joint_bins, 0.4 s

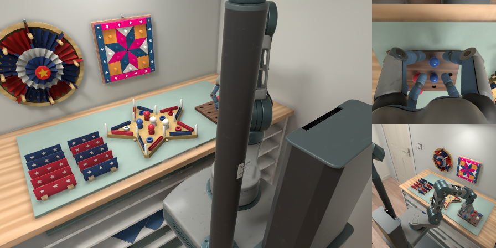R joints 57 -23 5 121 0 54 -77, 411 -310 73, 0 0 -100, 73 69 0, 59, tips 0 -39 157, 39 0 157, 0 39 158, -38 0 157. Torso joints 555. Base. Camera -294 425 630, 68 -49 -55, -59 -81 -1

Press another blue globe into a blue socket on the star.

128 128 135 135 128 114 128 55 128 138 129 118 128 128 128 117 128 137 128 128 128 128 128 128
